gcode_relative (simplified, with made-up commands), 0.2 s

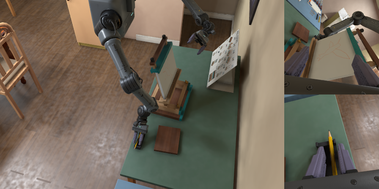R 283 -541 27, -4 -71 -71, -100 5 1, 29. L 518 70 374, -32 -93 -18, -74 13 66, 94. Base. Camera 574 -1334 1464, -20 63 -75, 96 27 -2

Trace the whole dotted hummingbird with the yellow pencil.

T1 G91 G1 X0.0 Y0.0 Z0.0 A0.0 B0.0 C0.0 S3.1
